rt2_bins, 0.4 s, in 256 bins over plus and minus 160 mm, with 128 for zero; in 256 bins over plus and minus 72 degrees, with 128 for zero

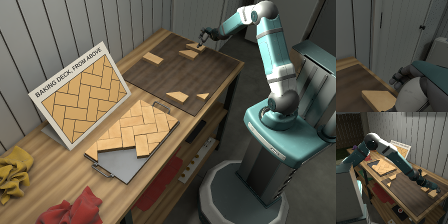R -56 -667 80, 34 -41 -85, -72 -69 4, 63, tips 15 7 125, 21 86 125, 4 86 125. Base. Camera 894 417 1114, -37 -54 -76, -84 54 3

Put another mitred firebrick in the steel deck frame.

0 129 127 128 128 128 128 86 128 128 128 128 128 128 128 128 128 128 128 124
